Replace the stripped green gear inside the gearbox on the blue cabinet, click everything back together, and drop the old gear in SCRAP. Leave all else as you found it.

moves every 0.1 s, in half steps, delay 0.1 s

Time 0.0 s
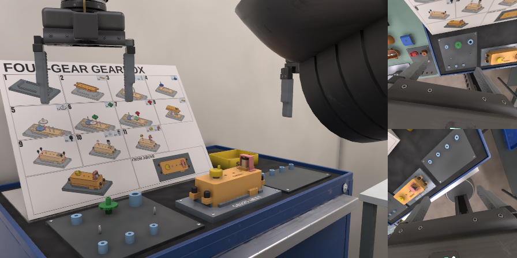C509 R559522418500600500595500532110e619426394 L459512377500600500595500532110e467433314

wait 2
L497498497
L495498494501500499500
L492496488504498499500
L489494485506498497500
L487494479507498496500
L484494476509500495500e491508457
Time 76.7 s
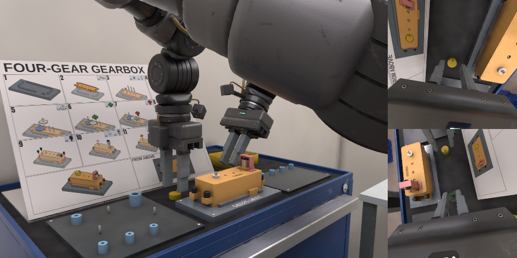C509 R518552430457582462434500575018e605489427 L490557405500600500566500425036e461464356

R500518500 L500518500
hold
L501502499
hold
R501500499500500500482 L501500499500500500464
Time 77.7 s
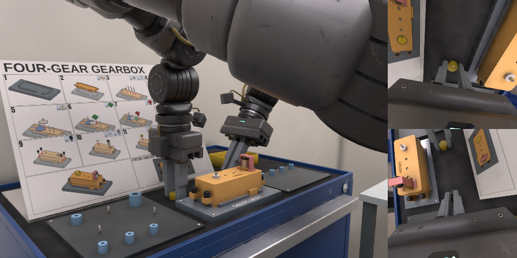C509 R518555430457582462434500575007e605490427 L490560405500600500566500425023e461465357

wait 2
R500480500 L500478500
R501458501 L500452500
R504438504500502500500 L501422499e511450479
R511438512500508500500 L507410493
R529452533500520500500 L526422484
R546470558500532500500 L550446474
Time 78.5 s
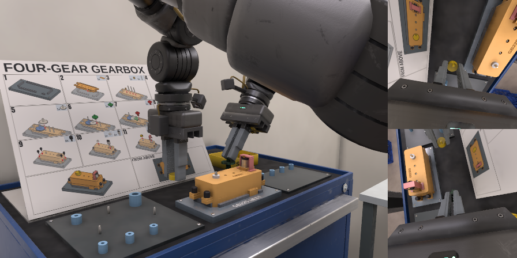C509 R519544431456582464436500577007e608483428 L490546405500600500566500425023e463456352

R558488582499544501500e595504549 L571474463
R558496598499554501500e590512543 L584490456
R544500609500564500500e568514531 L576504459
R521498613500568500500e536516516 L555508469
R490502606500566500500e494510500 L529508482
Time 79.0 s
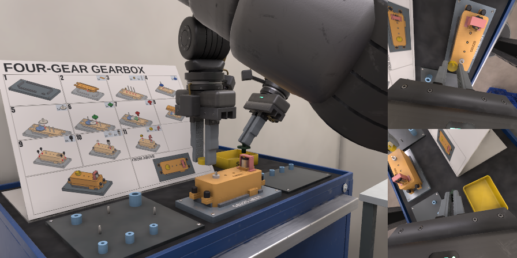C509 R531542452445582484472500596007e626486437 L507541396500600500566500425023e467452354

R470504589500558500500
R467512559501540499500
R478516536501524499500
R491514514
hold
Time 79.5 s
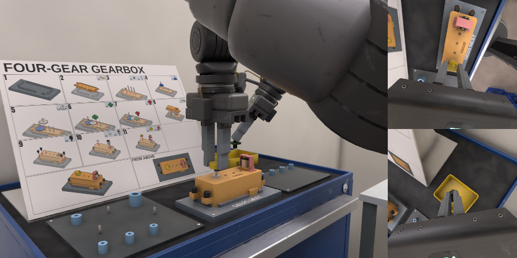C509 R526544469443582504508500600007e619488434 L509542395500600500566500425023e467452354

hold
hold
hold
hold
L500504500
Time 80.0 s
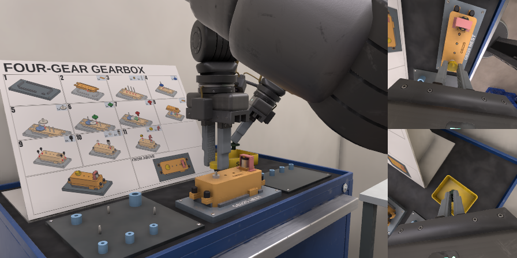C509 R525544469443582504508500600007e619488434 L509542395500600500566500425023e467452354

L500508500
L500512500
L499512499
L499512499
L500508500
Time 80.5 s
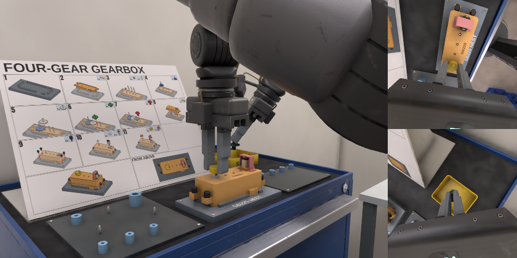C509 R526544469443582504508500600007e619488434 L509545395500600500566500425023e466454355

hold
hold
L500500500
hold
hold
L500506500
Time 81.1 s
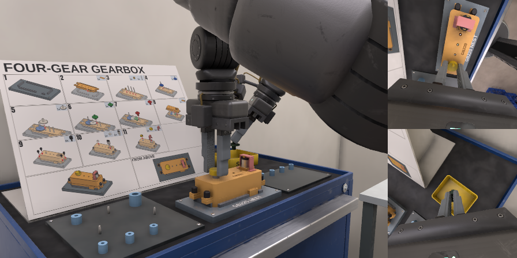C509 R526544469443582504508500600007e619488434 L509545395500600500566500425023e466454355

L500514500
L500518500
L499524499
L499526499
hold
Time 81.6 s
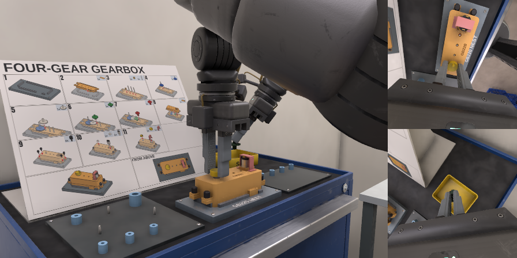C509 R526544468443582504508500600007e619488434 L509546395500600501566501425023e466455356

hold
hold
L497510500
L497500500
L497496500
L499494499
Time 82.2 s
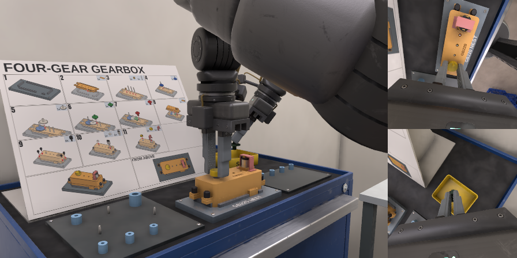C509 R526545469443582504508500600007e619488434 L509546395500600500566500425023e466455355

hold
hold
hold
L500496500
hold
R499506499
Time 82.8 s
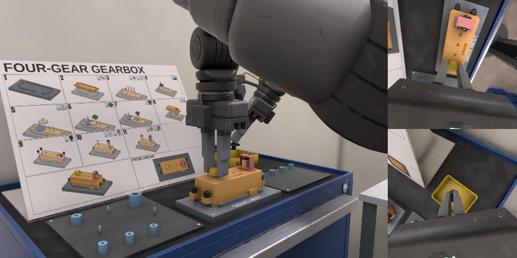C509 R525544469443582504508500600007e619488434 L509545395501600500566500425023e466454355

R499520499 L499500499
R499534499 Le506494500
R500542497
R499538499 L500500500
R499530499
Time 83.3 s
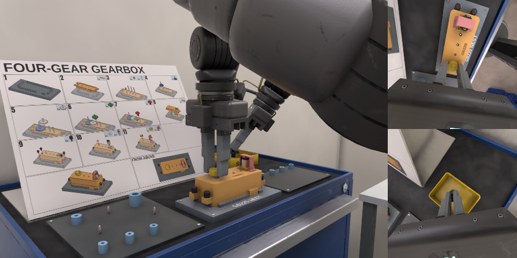C509 R525551468443582504508500600007e619492435 L509545395501600500566500425023e466454355

R499516499
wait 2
R500500500
hold
R500500500500500500511 L499500499499500501513
hold
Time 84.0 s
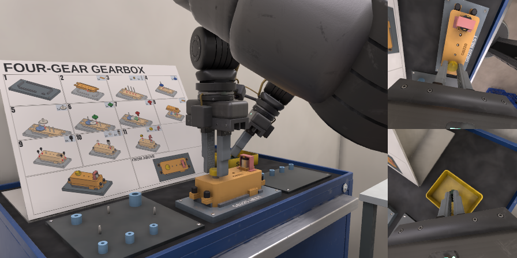C509 R525554468443582504508500600007e619494435 L509545395500600500566500425023e467454355

hold
hold
R500498500 L501498499
R500484500 L503482500
R501464499 L503466500
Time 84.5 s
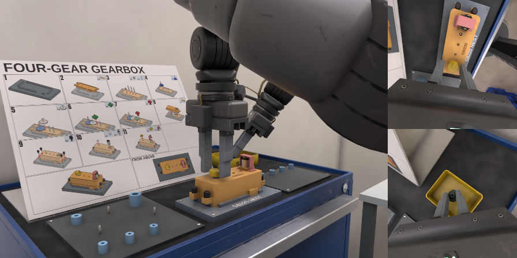C509 R525553468443582504508500600018e619493435 L509545395500600499566500425036e467453355

R506442492 L507450493
R512428486500500500532 L511444485501500501514
R517418480 L517436480
R518414478 L518432478500500500500
R517426482 L515442481e513464470
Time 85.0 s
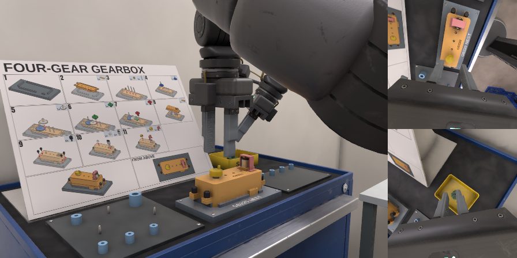C509 R527539466443582504508500600031e623484435 L511533392499600500566501425050e469445349

R512446486 L512458486e511472477
R506470492 L506478495
L501492499
hold
hold
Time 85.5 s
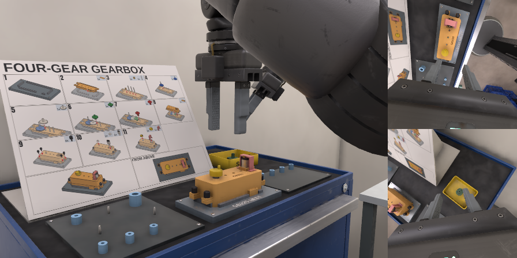C509 R529529463443582504508500600050e624479435 L513525390500600500566500425050e470442346

hold
L501500499
hold
hold
hold
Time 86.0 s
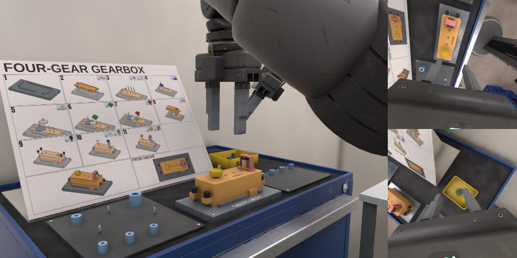C509 R529529463443582504508500600050e624480435 L513526390500600500566500425050e470442346

hold
hold
hold
hold
hold
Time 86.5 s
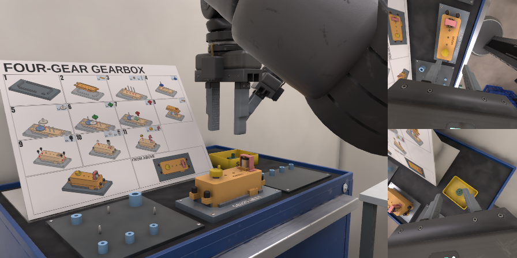C509 R529529464443582504508500600050e624480435 L513526390500600500566500425050e470442346

hold
hold
hold
hold
hold
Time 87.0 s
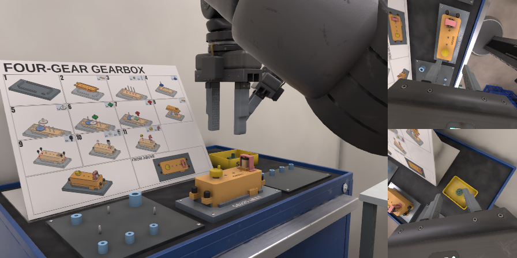C509 R529529464443582504508500600050e624480435 L513526390500600500566500425050e470442346

done
